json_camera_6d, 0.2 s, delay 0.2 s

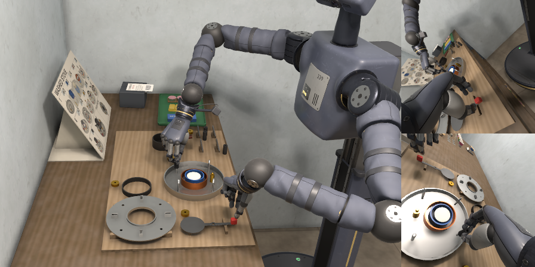R -79 84 1499, -9 88 46, -43 38 -81, 6, tips 15 35 124, 23 57 125, 6 56 125, -10 43 56, -22 42 51. L 101 213 1270, -23 86 46, 10 49 -86, 28, tips 15 -25 125, 24 -68 125, 6 -67 125, -10 -40 66, -21 -39 59. Base. Camera 1732, 5 -87 -48
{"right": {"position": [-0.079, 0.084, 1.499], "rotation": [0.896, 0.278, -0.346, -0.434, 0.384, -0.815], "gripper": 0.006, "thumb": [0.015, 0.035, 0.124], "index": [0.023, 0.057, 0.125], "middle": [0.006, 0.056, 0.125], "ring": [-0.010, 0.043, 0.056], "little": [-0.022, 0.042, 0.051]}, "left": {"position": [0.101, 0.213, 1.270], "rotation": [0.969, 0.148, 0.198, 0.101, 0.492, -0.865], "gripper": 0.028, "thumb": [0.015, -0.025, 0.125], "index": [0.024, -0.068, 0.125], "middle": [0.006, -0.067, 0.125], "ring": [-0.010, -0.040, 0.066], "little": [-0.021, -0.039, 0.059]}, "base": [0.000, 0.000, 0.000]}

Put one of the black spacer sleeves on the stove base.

{"right": {"position": [-0.081, 0.104, 1.510], "rotation": [0.896, 0.279, -0.346, -0.434, 0.382, -0.816], "gripper": 0.000, "thumb": [0.017, 0.047, 0.120], "index": [0.022, 0.050, 0.123], "middle": [0.006, 0.051, 0.123], "ring": [-0.011, 0.042, 0.056], "little": [-0.021, 0.041, 0.052]}, "left": {"position": [0.101, 0.213, 1.270], "rotation": [0.969, 0.148, 0.197, 0.101, 0.492, -0.865], "gripper": 0.027, "thumb": [0.015, -0.025, 0.125], "index": [0.024, -0.068, 0.126], "middle": [0.006, -0.067, 0.125], "ring": [-0.010, -0.040, 0.066], "little": [-0.021, -0.039, 0.059]}, "base": [0.000, 0.000, 0.000]}
